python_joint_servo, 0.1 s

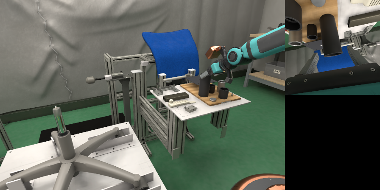R joints 0 -13 133 1 10 -1, 645 4 149, 77 1 -64, -1 100 0, 84. Base. Camera -86 669 471, 85 -30 -43, -35 -94 -3
arm.servo_j([-0.005, -0.220, 2.318, 0.015, 0.168, -0.018])
arm.gripper.move(0.084)
base.move(0.000, 0.000, 0.000)

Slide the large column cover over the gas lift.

arm.servo_j([-0.005, -0.174, 2.310, 0.019, 0.128, -0.022])
